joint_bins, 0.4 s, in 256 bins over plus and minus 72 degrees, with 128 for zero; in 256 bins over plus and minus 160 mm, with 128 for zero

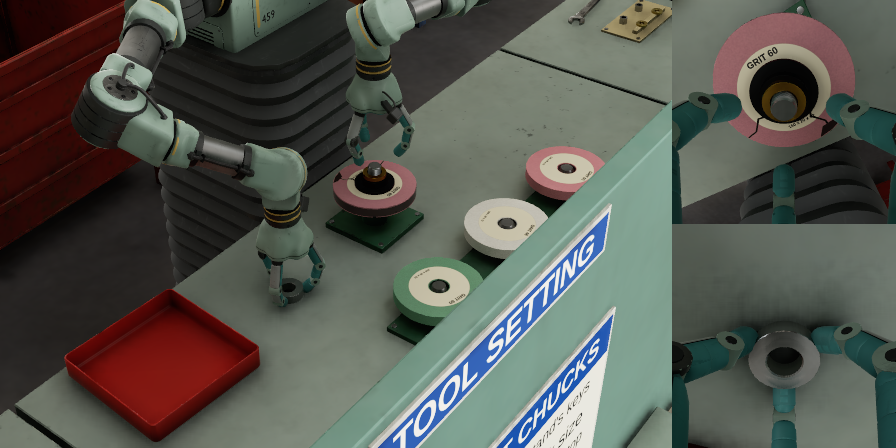R joints 96 63 -125 112 -120 72 -140, 410 -362 15, 0 0 -100, 99 -15 0, 42, tips 0 -29 146, 25 15 146, -25 15 146. L joints 89 -3 -86 93 -129 115 -32, 405 -115 168, 0 0 -100, 0 -100 0, 67, tips 0 42 147, 36 -21 147, -36 -21 147. Torso joints 424. Base. Camera 1380 -1381 1226, -51 61 -61, 78 63 -3

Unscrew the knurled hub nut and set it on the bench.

132 129 128 130 129 132 126 87 128 106 136 153 143 142 104 144 142 123 128 124 128 125 124 129 121 128 128 128 128 128 128 128 128 128 128 128 128 128
